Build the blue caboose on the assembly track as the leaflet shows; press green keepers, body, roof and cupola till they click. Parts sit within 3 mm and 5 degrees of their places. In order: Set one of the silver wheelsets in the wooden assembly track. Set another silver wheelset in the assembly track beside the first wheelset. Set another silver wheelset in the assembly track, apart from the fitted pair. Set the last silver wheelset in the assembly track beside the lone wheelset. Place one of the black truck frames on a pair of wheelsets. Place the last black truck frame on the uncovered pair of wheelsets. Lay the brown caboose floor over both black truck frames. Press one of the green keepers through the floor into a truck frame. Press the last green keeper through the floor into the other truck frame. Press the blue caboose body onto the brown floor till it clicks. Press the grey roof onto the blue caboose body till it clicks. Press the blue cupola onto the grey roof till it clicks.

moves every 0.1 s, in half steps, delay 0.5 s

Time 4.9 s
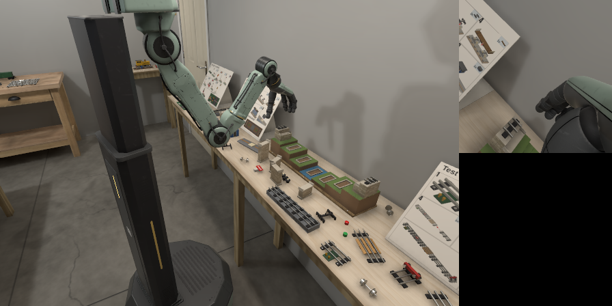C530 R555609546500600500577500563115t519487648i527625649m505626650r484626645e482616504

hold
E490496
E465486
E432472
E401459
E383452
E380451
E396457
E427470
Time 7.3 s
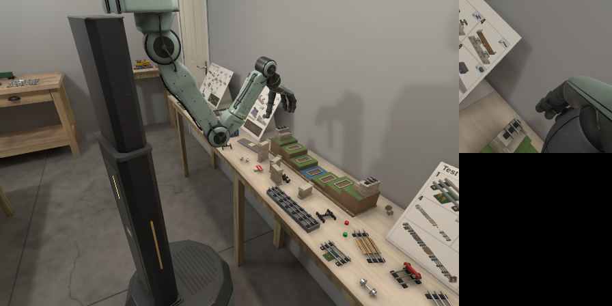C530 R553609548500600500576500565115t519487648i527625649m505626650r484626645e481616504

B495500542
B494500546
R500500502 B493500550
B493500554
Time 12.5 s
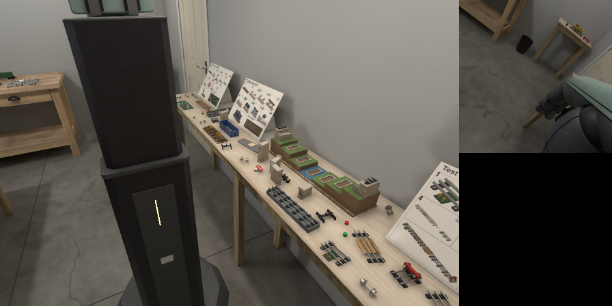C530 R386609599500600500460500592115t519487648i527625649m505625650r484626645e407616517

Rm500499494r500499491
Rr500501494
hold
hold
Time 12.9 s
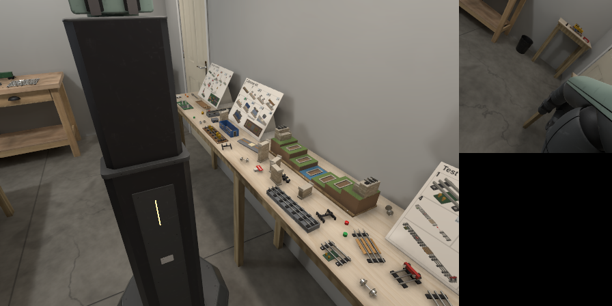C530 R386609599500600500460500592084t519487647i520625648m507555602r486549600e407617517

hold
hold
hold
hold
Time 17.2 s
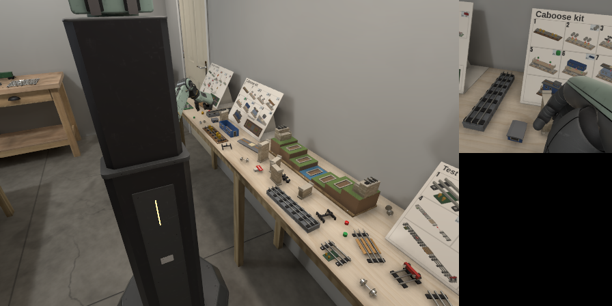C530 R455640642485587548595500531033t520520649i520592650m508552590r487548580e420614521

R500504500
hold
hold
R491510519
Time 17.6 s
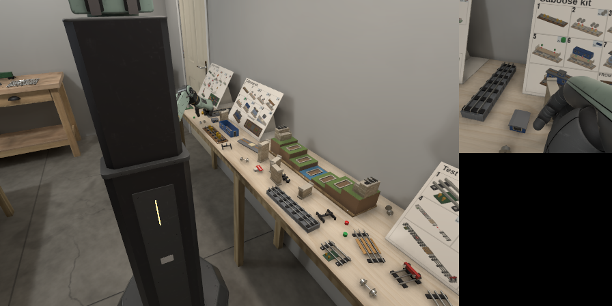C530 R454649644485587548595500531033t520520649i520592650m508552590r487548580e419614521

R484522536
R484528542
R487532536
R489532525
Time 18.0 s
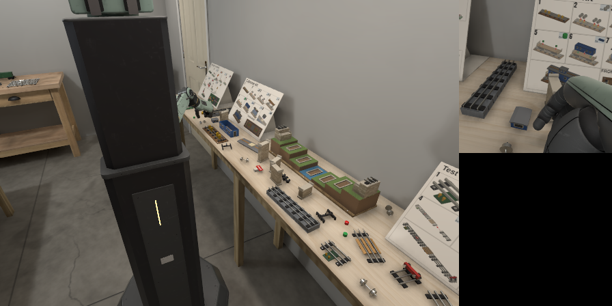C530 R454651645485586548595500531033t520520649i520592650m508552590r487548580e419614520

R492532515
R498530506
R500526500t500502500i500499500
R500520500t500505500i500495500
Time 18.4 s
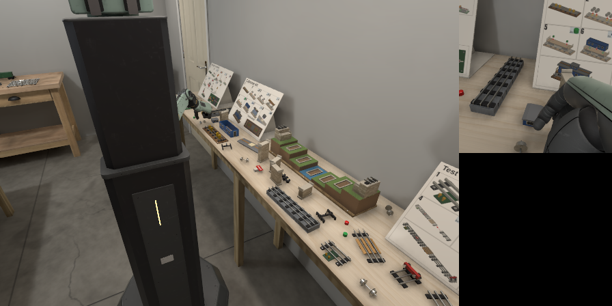C530 R451657653485587548595500531033t520520649i520592650m508552590r487548580e419610528

R500516500t500509500i500492500
Rt500506500
Rt500505499i500497499m500500499r500500498
R504506498499502499500t499508499i500494499m500499496r500500496
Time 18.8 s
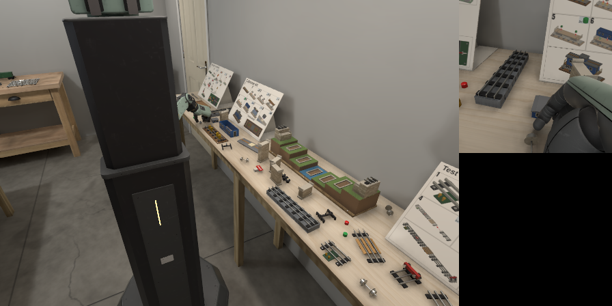C530 R450664655485587548595500531032t520521649i520591650m508552590r487548580e418609530

hold
Rt498508499m500500496r500500496
Rt499509498i501494499m500500496r500500497
Rt498509498i501493499m500500496r500500497
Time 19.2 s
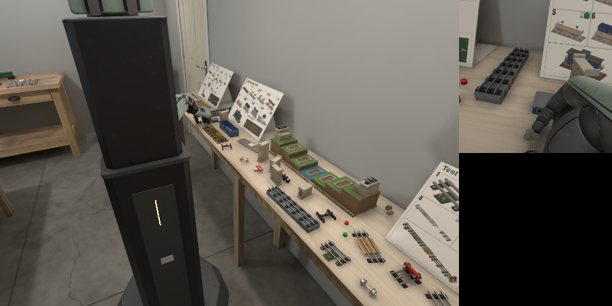C530 R450665655484586548595500531025t521525649i520586650m508552590r487549580e418608530

Rm500500496r500500497
Rm500500496r500501497
hold
Rm500500496r500501497
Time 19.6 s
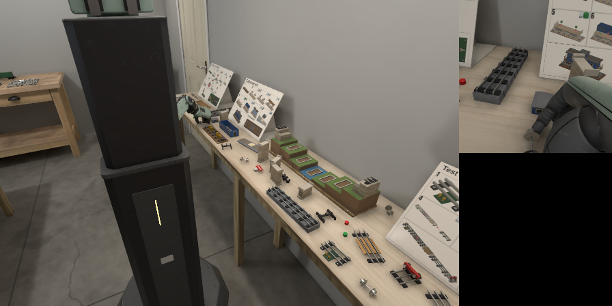C530 R450665655485586548595500530024t521526649i520585650m508552584r487549575e418608530

hold
R501504499m500501498r500501497
R501492499
R501476499m500502499r500502498
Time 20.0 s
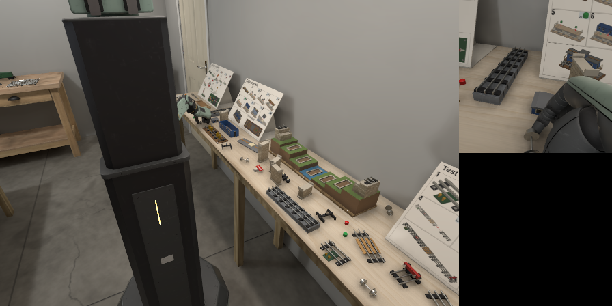C530 R450665655485586548595500530024t521526649i520585650m508552579r487549571e418608530

R500454500
R502442491
R518448462500506500500
R533464433500514500500
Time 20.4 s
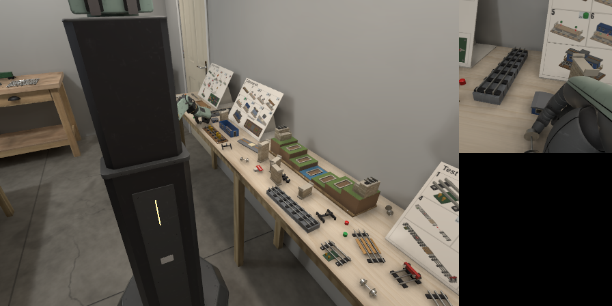C530 R450665655485587548595500530024t520526648i520585650m508553577r486550568e418609530

R540478415500518500500
R543490412500518500500
R539500420500516500500
R532508434499514501500
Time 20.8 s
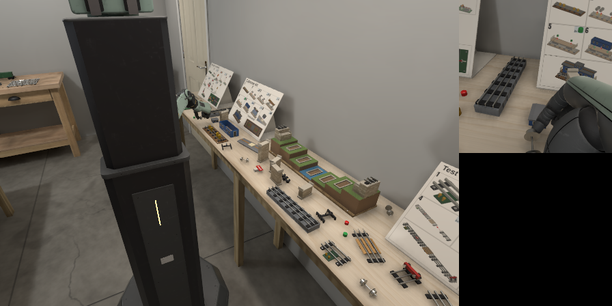C530 R452654651486587548596500528024t519526648i520585650m508554576r486552567e418611527

R520524459497508500500
R510534482t502508499
R503524497
R500508500500502500500
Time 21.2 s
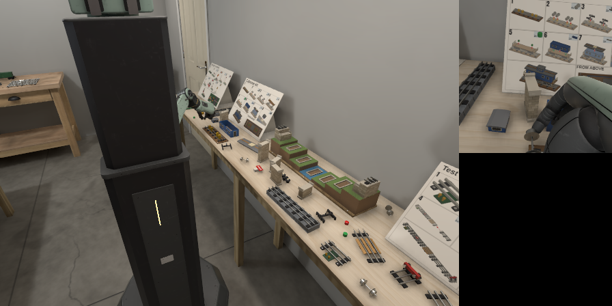C530 R461650633493586550599500515024t519526648i520585650m508554576r486552567e418618513

R501500499
hold
hold
hold
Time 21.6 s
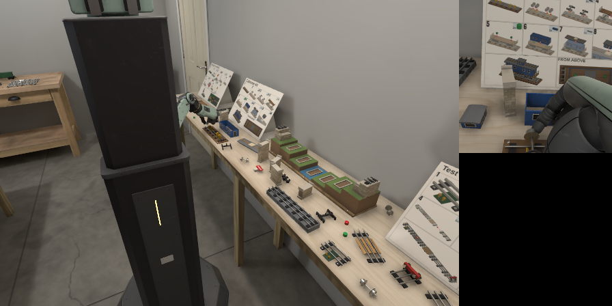C530 R464656628494587549599500512024t520526648i520585650m508554576r486552567e418620509

R499508501501500499500
R497516503
R499520501501498499500
R500518500
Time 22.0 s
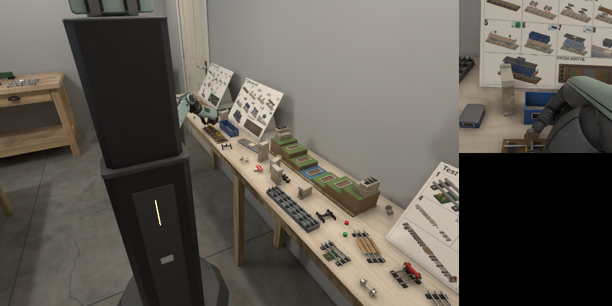C530 R464656627494587550599500511024t520526649i520585650m508554576r486552567e418620509

R500516500
R499512499
R499506499
R500502500
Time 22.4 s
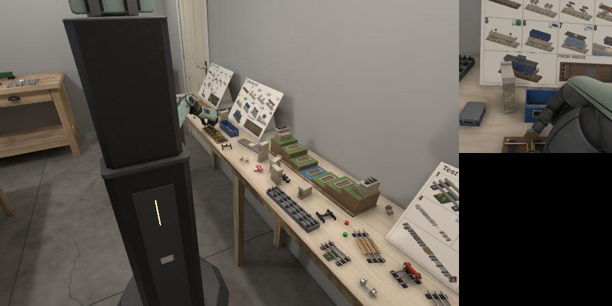C530 R464659628495586550599499512024t520526649i520585650m508554576r486552567e418620508

hold
hold
Rt499504499i500496499
Rt500501500i500500501
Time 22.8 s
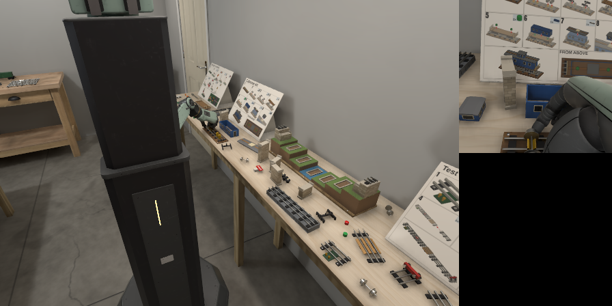C530 R464661628495586550599499512024t521526649i520585650m508554576r486552567e418620508

Rt500499500i500501500
hold
Rt500499500i500501499
Rt500499500i500501500
Rt500495500i500505500m500500501r500500501
Rt499495500i500505500m500499506r500498505
Rm500498509r500498506
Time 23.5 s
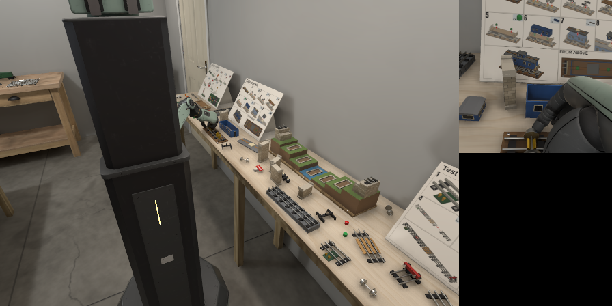C530 R464661628495586550599499512026t521525649i520587650m508554576r486552567e418620508

Rt499499500m500498509r500499506
Rm500500507r500499507
Rm500500505r500499506
hold
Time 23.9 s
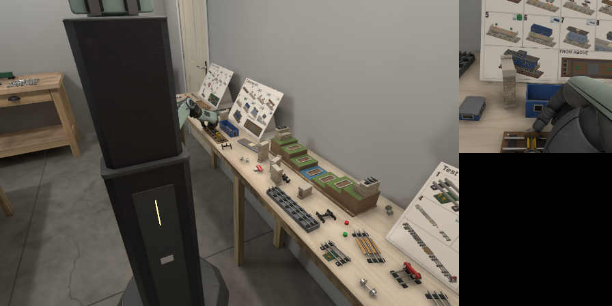C530 R464661628495586550599499512032t520521649i520591650m508554577r487551568e418620508

Rm500500502r500499502
R500494500
R500482500
R500470494
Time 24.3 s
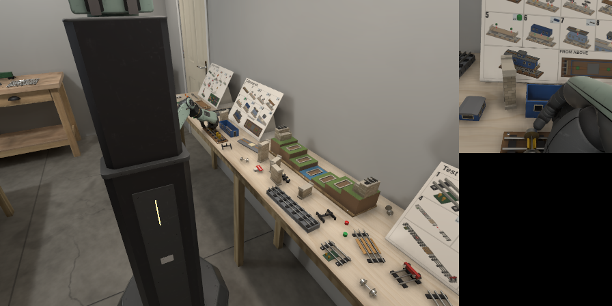C530 R464661628495586550599499512033t520520649i519592650m508552588r487549578e418620508

R501462487
R503464473
R506472457
R507482453
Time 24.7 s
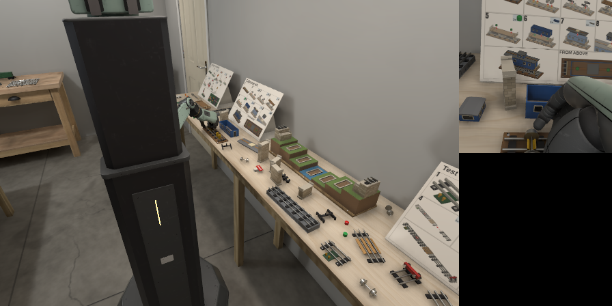C530 R464660628495586550599499512033t520520649i520592650m508552590r487548579e418620508

R506488457
R504494471
R502498489
hold
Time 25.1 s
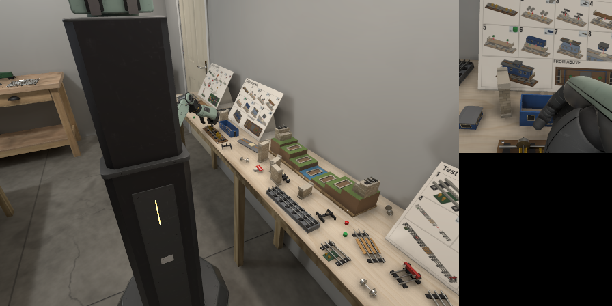C530 R465652622495586550599499512033t520520649i520592650m508552590r487548579e418622503

R499500501
hold
R506498487500506500500
R515496465500514500500
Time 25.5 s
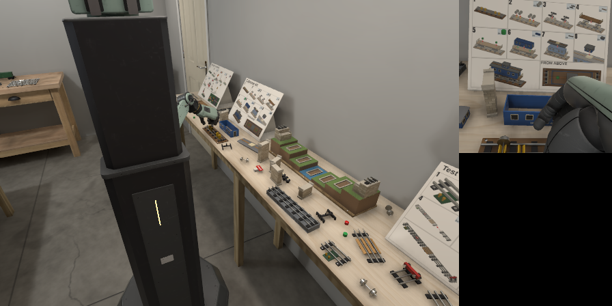C530 R466650615495586550599499512033t520520649i520592650m508552590r487548579e417623498

R519496442500520500500
R524494425500526500500
R530494415500530500500
R534494407499534499500
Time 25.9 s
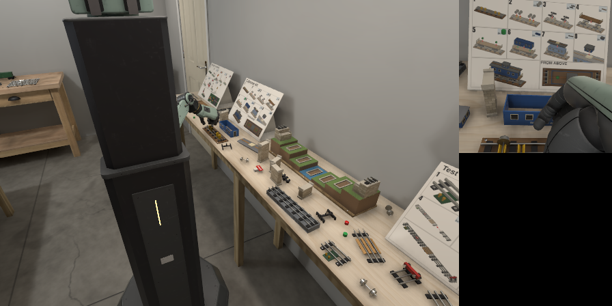C530 R466650614496586550599499510033t520520649i520592650m508552590r487548579e417624498

R535496403497536500500
R535494403499536501500
R535494403500534500500
R535494403499534499500
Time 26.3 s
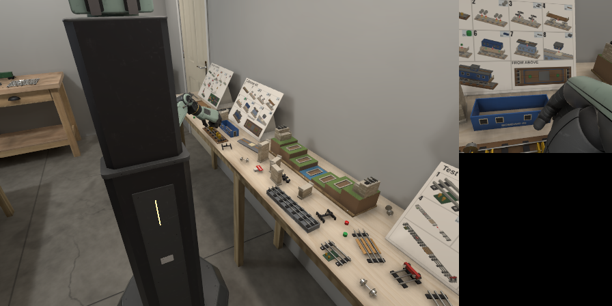C530 R472649599505586551600499492033t520520649i520592650m508552590r487548579e415626489

R537494402497536500500
R537494404497536500500
R537494404499536499500
R537494404500538500500
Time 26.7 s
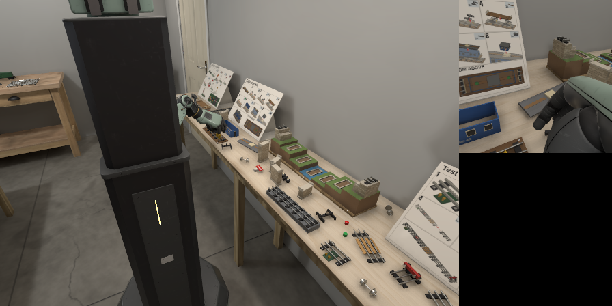C530 R480647577518586548594499466033t520520649i520592650m508552590r487548579e413627479

R537494404500538500500
R537494404497536500500
R536494409497534500500
R532494419499530499500
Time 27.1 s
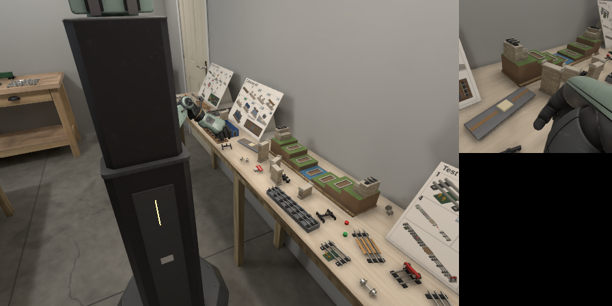C530 R489646555530586541582499442033t520520649i520592650m508552590r487548579e410627473

R526496432499526499500
R520498448497520500500
R514498467497514500500
hold
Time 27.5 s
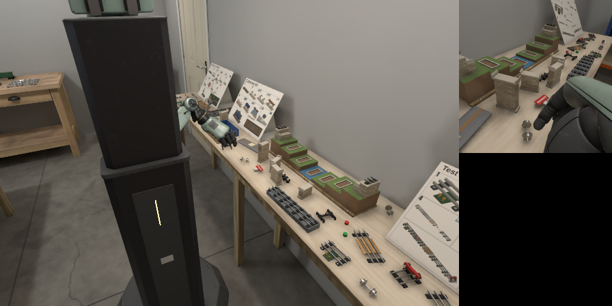C530 R497644534539586532563500423033t520520649i520592650m508552590r487548579e408627470

hold
R500500500
hold
B499500501
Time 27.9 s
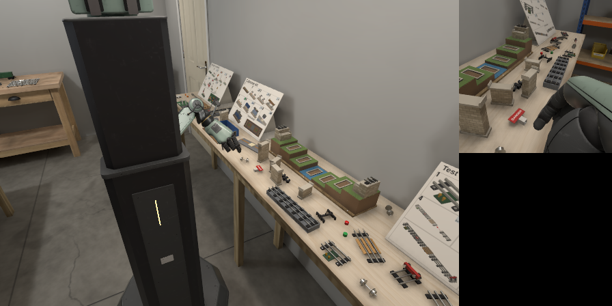C530 R502644522543587525551500414033t520520649i520592650m508552590r487548579e408627469

B494500501
B488500501
B482500500
B477500501
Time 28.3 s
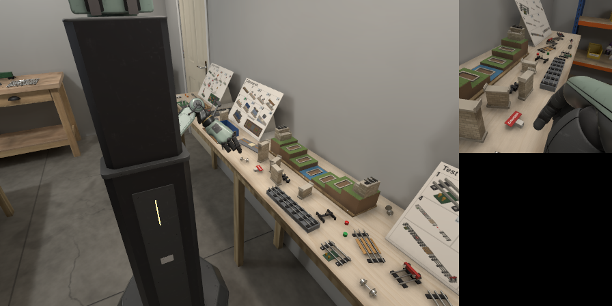C530 R502644521544587524550499414033t520520649i520592650m508552590r487548579e408627469

B471500501
B465500501
B460500501
B456500502
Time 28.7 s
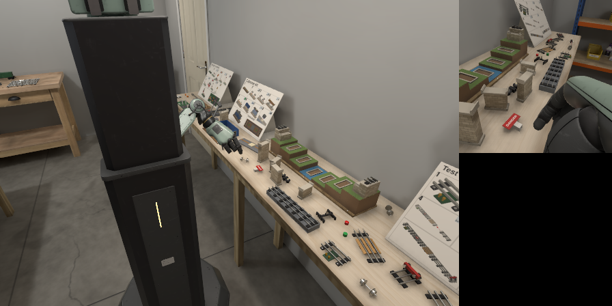C530 R504644518544587524550499414033t520520649i520592650m508552590r487548579e410627465

B452500502
B448500502
B445500502
B441500503
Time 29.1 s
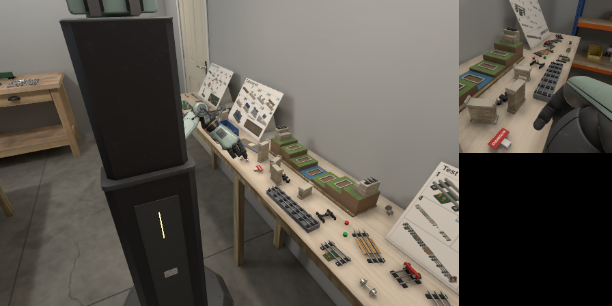C530 R509644504544587524551499414033t520520649i520592650m508552590r487548579e416627451

B439500503
B438500502
B437500502
B436500503
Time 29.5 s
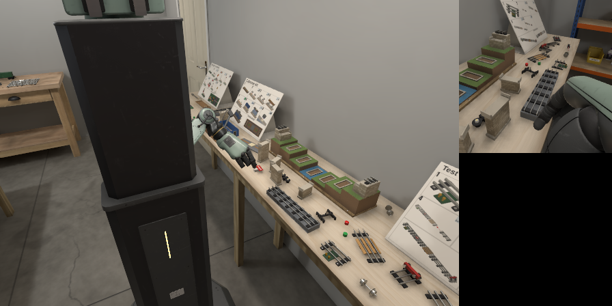C530 R518644483543587525551499414033t520520649i520592650m508552590r487548579e425627430

B436500503
B437500502
B438500502
B440500502
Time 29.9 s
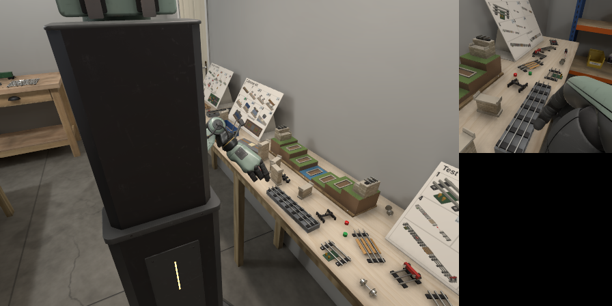C530 R529644459543587525552499414033t520520649i520592650m508552590r487548579e436627405

B442500503
B445500503
B448500502
B453500501
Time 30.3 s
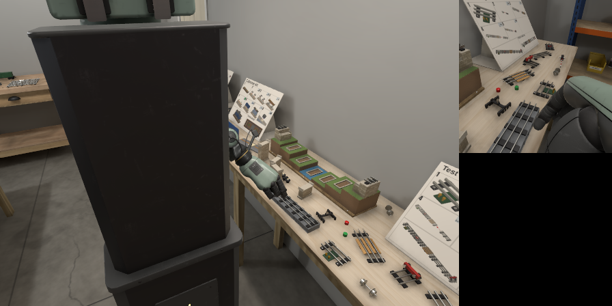C530 R541644433543587526552499415033t520520649i520592650m508552590r487548579e448627379

B457500502
B462500502
B467500501
B472500501
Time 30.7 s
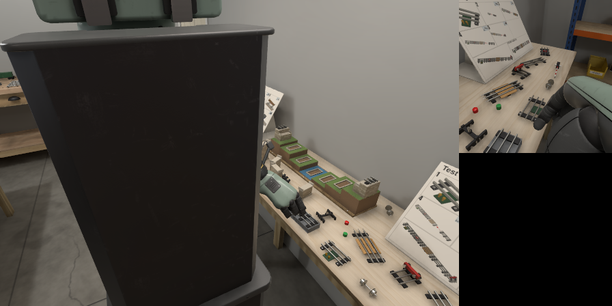C530 R551644412543587526553499415033t520520649i520592650m508552590r487548579e458627357

B477500501
B484500500
B490500500
hold
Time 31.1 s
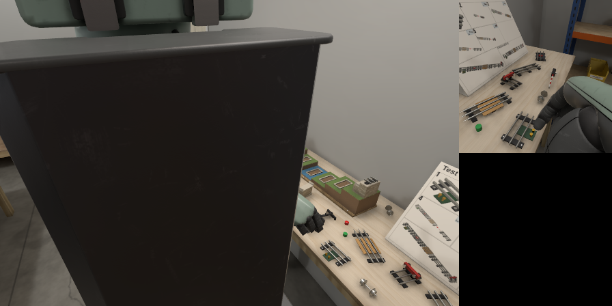C530 R558644396543587526553499415033t520520649i520592650m508552590r487548579e466627341

hold
hold
hold
hold
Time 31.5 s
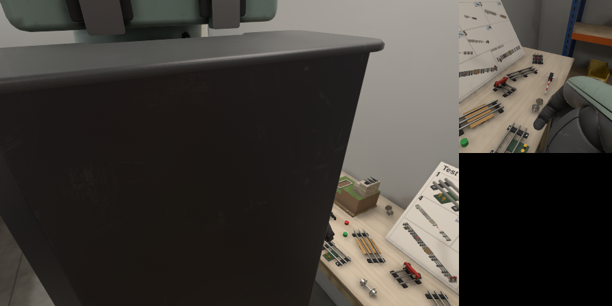C530 R561644389543587526554499416033t520520649i520592650m508552590r487548579e469627334

R511504480500508500500
R520510461500516500500
R529512447500520500500
R535516434500524500500
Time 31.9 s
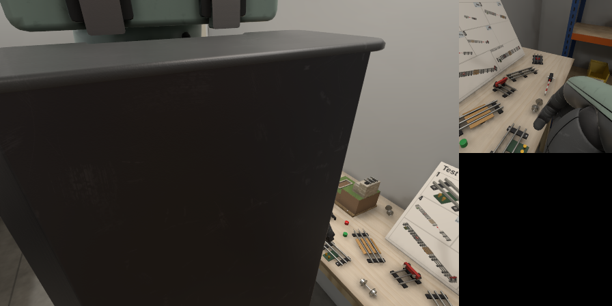C530 R561644390543587526554499416033t520520649i520592650m508552590r487548579e469627334

R539518427500528500500
R542516424500530500500
R540516430499530499500
R533514440499526499500
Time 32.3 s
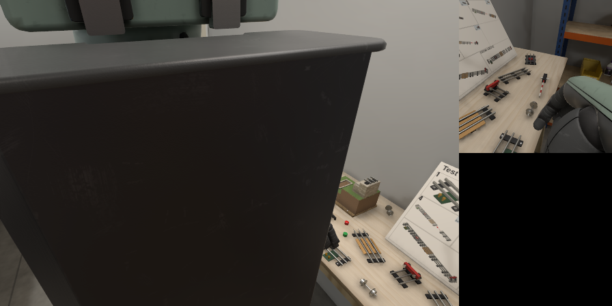C530 R565645382545587522545499411033t520520649i520592650m508552590r487548579e469627334

R526510453499520499500
R519506466499514499500
R510504481500508500500
hold
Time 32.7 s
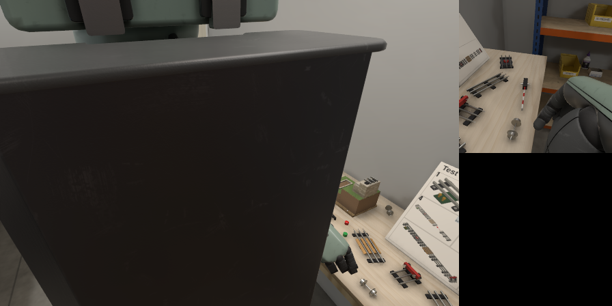C530 R574649365548587513525500403033t520520649i520592650m508552590r487548579e471627336

R500500500
hold
R503500500
R520508502
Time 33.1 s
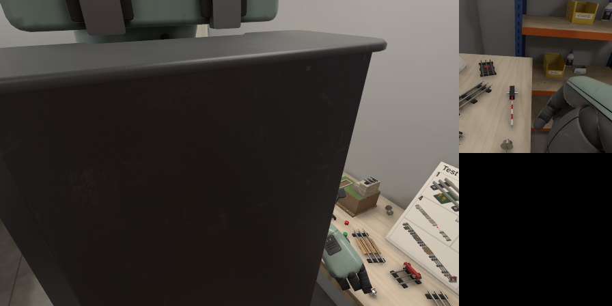C530 R578651357549587507514500401033t520520649i520592650m508552590r487548579e473627338

R538518506499502499500
R543526508
R538530506
R527530504
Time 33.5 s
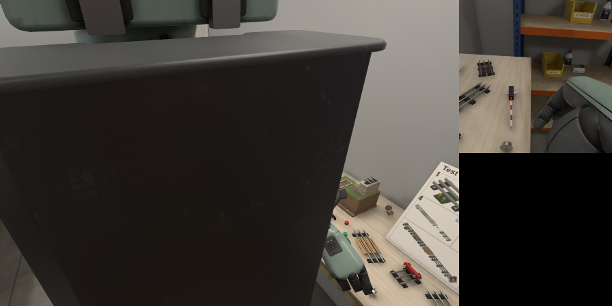C530 R579651357550587507514500401033t520520649i520592650m508552590r487548579e473627338

R516530501
R506530500
R501526501500500500500t500502500i500499500
R499520501t500505500i500495500
